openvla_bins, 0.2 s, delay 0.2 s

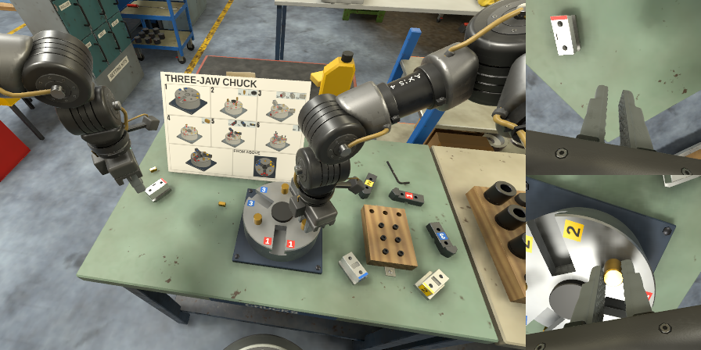R 101 112 603, 0 62 79, 37 73 -57, 19. L -288 21 595, 0 62 79, 53 67 -53, 14. Base. Camera 650, 0 -62 -78

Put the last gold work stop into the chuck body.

128 128 128 128 128 128 69 128 128 128 128 128 128 32 128 128 128
